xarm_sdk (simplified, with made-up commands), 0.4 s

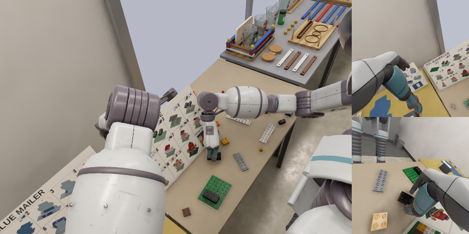R 509 -36 34, -2 2 -100, -56 83 3, 26, tips 21 26 154, 22 90 155, 9 54 93. L 520 328 506, 0 0 -100, -100 0 0, 119, tips 22 14 152, 30 -130 154, 6 -130 154. Base. Camera 110 517 1052, 50 -46 -74, -76 -64 -12
right.set_servo_cartesian([509.2, -36.5, 34.4, 178.3, -0.5, -146.1])
right.set_gripper_position(186)
right.move_thumb(21.2, 25.9, 153.6)
right.move_index(21.9, 90.3, 154.9)
right.move_middle(8.7, 54.3, 92.9)
left.set_servo_cartesian([520.2, 328.2, 505.9, -179.8, 0.2, -90.1])
left.set_gripper_position(850)
left.move_thumb(21.5, 13.5, 151.9)
left.move_index(29.9, -129.7, 153.6)
left.move_middle(5.8, -130.2, 154.5)
base.move(0.0, 0.0, 0.0)

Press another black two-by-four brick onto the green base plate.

right.set_servo_cartesian([509.1, -36.4, 28.6, 178.3, -0.4, -146.1])
right.set_gripper_position(93)
right.move_thumb(21.3, 35.3, 153.6)
right.move_index(23.3, 80.5, 154.9)
right.move_middle(8.6, 54.8, 92.6)
left.set_servo_cartesian([520.2, 328.4, 506.0, -179.8, 0.2, -90.1])
base.move(-0.1, 0.0, 0.0)
